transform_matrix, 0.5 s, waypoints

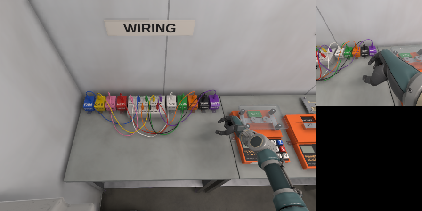R 490 -477 143, 24 56 -79, 93 -37 2, 25, tips 15 19 124, 15 75 125, 6 43 74, -10 40 66, -21 39 59. Base. Camera 114 -176 910, 54 -2 -84, -2 -100 1
matrix: 0.284 0.927 0.244 0.490 0.743 -0.374 0.555 -0.477 0.606 0.024 -0.795 0.143; gripper: 0.025; thumb: 0.015 0.019 0.124; index: 0.015 0.075 0.125; middle: 0.006 0.043 0.074; ring: -0.010 0.040 0.066; little: -0.021 0.039 0.059
base: 0.000 0.000 0.000

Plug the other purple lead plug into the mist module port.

matrix: 0.073 0.994 0.078 0.430 0.790 -0.105 0.604 -0.443 0.608 0.018 -0.793 0.143; index: 0.015 0.074 0.125; middle: 0.006 0.044 0.073; ring: -0.010 0.040 0.065
base: 0.000 0.000 0.001
